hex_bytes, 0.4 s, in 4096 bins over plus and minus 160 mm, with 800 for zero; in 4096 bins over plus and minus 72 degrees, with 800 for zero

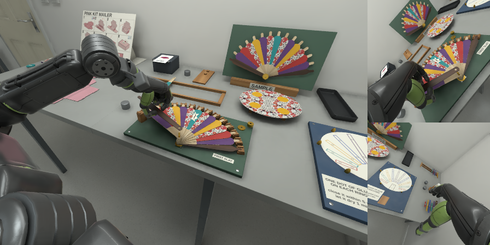R 557 88 34, 0 100 0, 58 0 82, 96, tips 15 -12 123, 21 106 124, 4 106 125, -13 107 122, -28 104 102. L -74 299 406, 3 100 4, -70 5 -71, 8, tips 17 -29 107, 18 -59 108, 6 -44 69, -10 -41 62, -22 -40 56. Base. Head 35 40. Camera 1250, 0 64 77, 100 0 0

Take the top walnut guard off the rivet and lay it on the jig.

8008008008008008000008008008008008008008008008008008008008008008008437F07FC8008007F2F13800800800800800800800800800800800800800800800800800800800800
